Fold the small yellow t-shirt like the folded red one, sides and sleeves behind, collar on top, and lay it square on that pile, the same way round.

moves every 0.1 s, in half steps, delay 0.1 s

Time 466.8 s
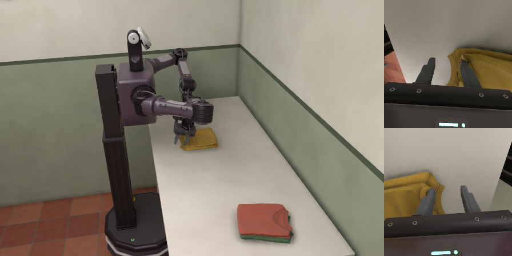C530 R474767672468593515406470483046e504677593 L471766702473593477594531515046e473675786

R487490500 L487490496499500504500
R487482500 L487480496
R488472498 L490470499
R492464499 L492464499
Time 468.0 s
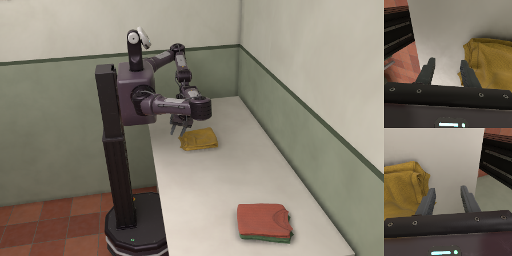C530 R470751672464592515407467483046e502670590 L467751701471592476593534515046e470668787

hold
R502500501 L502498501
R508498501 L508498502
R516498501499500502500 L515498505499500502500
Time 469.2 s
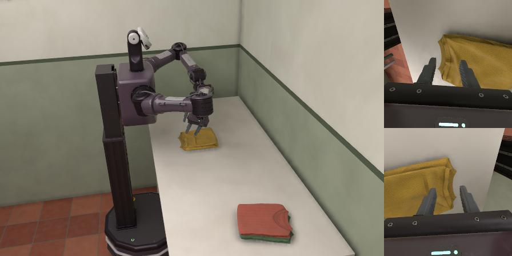C530 R492751674460591513409462483043e504668594 L488751706466591476592538514043e473666784

R561502507499498504497e513488540 L558504514501502503497
R561504507499500502500e510472541 L557504514501502503500e524488464
R560506504497500501500e509474545 L555504511501500503496e523478459
R555506505497498501500e510488547 L553506511499500502500e522480457
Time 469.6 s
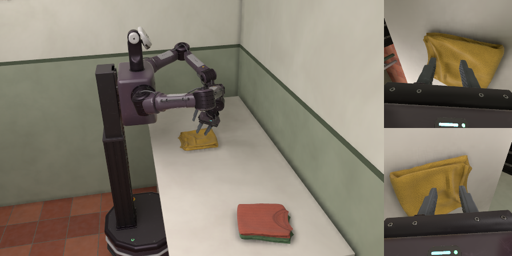C530 R506752675458590511410460483040e506664601 L501752709463590477590541513043e477664778

R553506506499498504500e512498548 L551506510499502502500e524494457
R551508506e510500547 L547508511501502503500e524500457
R547510504497500501496 L541510509501500504497
R541510504497500501500 L539510508
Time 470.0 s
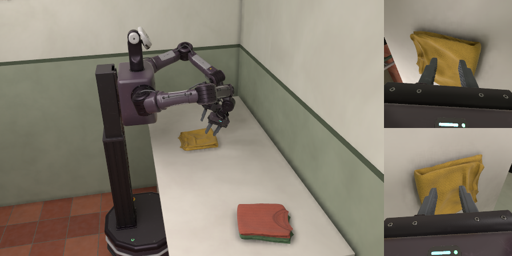C530 R518754677455589510411457482040e508663611 L513754712460589477589543512036e482661770

R536510505499500504500 L536510507501502503500
R532512504499498504500 L529512507501502503500
R529512503497498501500 L525512506501500504500
R523514501497500501500 L522514505501500504500
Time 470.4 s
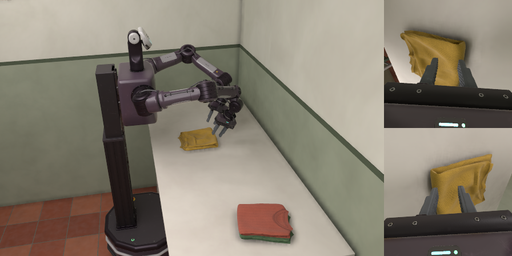C530 R527757678453588508413455482036e510664621 L521757714458588478588545512036e486663761

R518514502499500504497 L518514504501502503497
R512514502499498504500 L510514503501502503500
R506514502497498501500 L504514501499500502496
R500512500497500501500 L499512502499500502500
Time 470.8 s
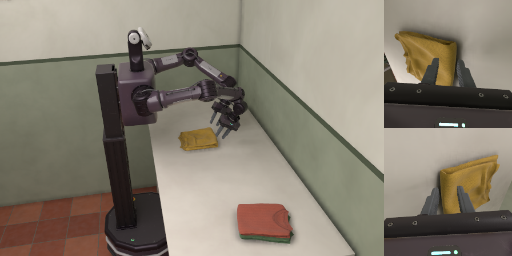C530 R531760678450587506414452482033e510666630 L525760714455587478587548511032e489665753

R496510499499500502500 L497510501501500503500
R494508498499498502500 L494508498501500503500
R492508498 L492508498
L492506499
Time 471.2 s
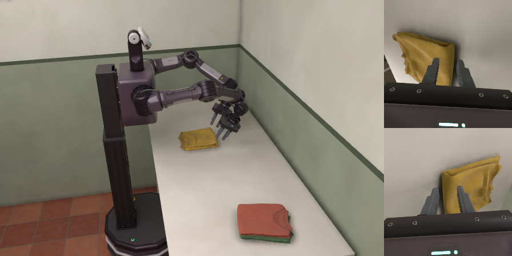C530 R531762678449586505415451482033e510668633 L525762714453586479586550511032e490668751

R494502498
R494500498
hold
hold
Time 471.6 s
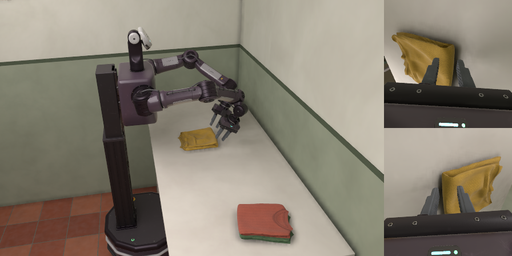C530 R531763678449586505415451482033e510669632 L524763714453586479586550511032e490668751

hold
R496502499 L494504500
R494508498 L492508499
R490512499 L490512499
R488516498 L488516498
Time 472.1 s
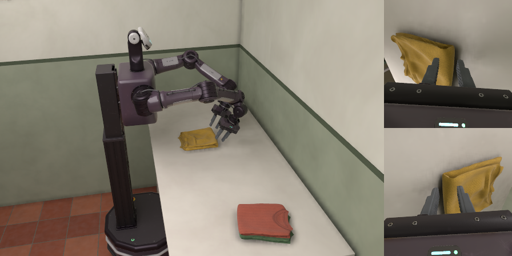C530 R530764678449586505415451482033e510669632 L524764714453586479586550511032e490669752

R486518498 L485518500
R486518498499500502500 L485518500
R486516498 L488516498
R488514498 L490512499
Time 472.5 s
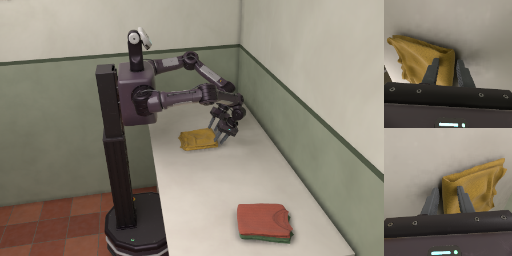C530 R528768678448586505415450482033e511672631 L521768714453586479586550511032e490671754

R488510498 L490510499
R490508499 L490508499
R490504497 L488504498
R488502498 L488502498
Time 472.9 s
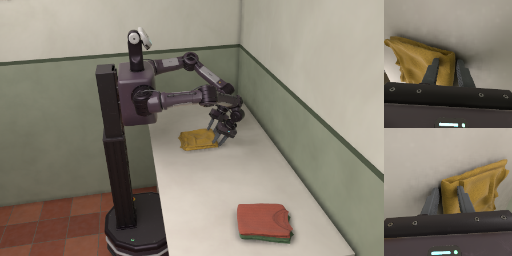C530 R526771678448586505415450482033e511673630 L520771714453586479586550511032e489673755

R488502498 L490500499
R488502498 L490500499
hold
L494500500499500502500
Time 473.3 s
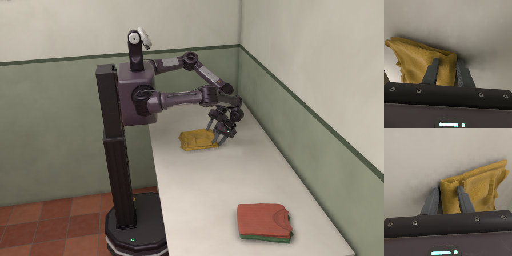C530 R526771678449586505415451482033e511673628 L519771714454586479586549511032e489673756

hold
hold
R490500497
R490500499499500502495 L494498500500500500493
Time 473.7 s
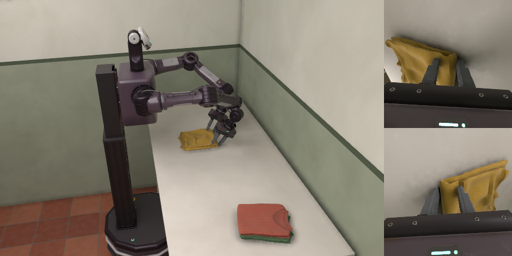C530 R526771678449586505415451482033e511673628 L519771714453586478586550511032e489673756

L494500500
R492502499
R494502498500500500492 L496500499500500500504
R494502498
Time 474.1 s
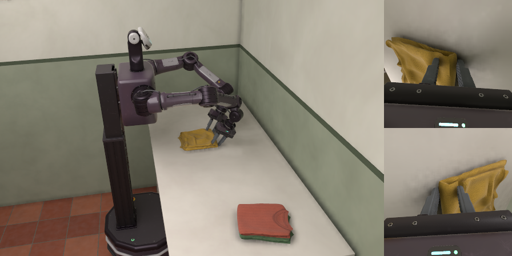C530 R525771677449586505415450482028e511673628 L518771714453586478586550511031e489673756

R496498499500500500503
R496498499500500500497 L497498501500500500497
hold
R498500499 L498500499
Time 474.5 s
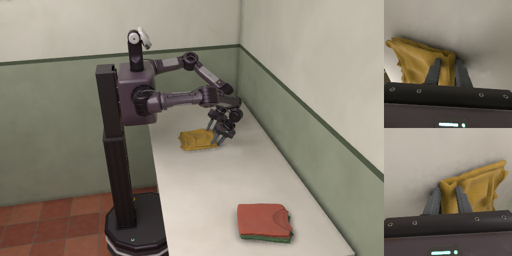C530 R524771677449586505415450482028e511673628 L518771714453586478586550511026e489673756

L496500499
hold
hold
hold
R496500499500500500497 L497500501500500500496
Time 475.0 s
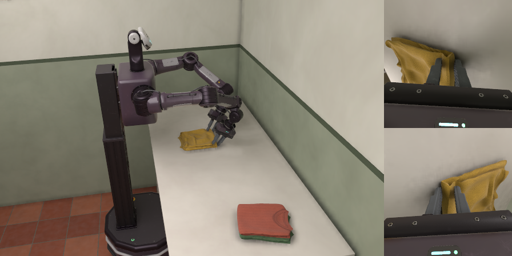C530 R525771677449586505415450482022e511674628 L518771714453586478586550511023e489673756

R496500499500500500497
L496500499
hold
R496500499500500500496 L496498499500500500497
